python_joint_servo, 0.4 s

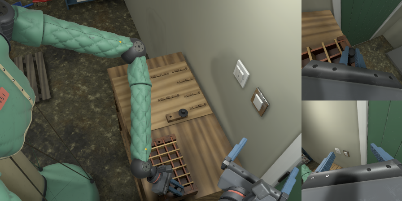R joints 44 32 -3 104 -100 66 -25, 879 -307 691, 65 75 -12, 76 -65 7, 110. L joints 63 14 -107 95 1 -64 -84, 743 -180 84, 77 -26 -59, -33 -95 0, 19. Torso joints 890. Camera 611 -566 1285, 1 58 -81, 100 -2 0
right.servo_j([0.776, 0.566, -0.061, 1.817, -1.743, 1.145, -0.429])
right.gripper.move(0.110)
left.servo_j([1.107, 0.252, -1.869, 1.665, 0.021, -1.115, -1.473])
left.gripper.move(0.019)
torso.move(0.890)

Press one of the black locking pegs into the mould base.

right.servo_j([0.778, 0.565, -0.061, 1.810, -1.742, 1.145, -0.433])
left.servo_j([1.090, 0.244, -1.875, 1.632, 0.012, -1.093, -1.467])
left.gripper.move(0.000)
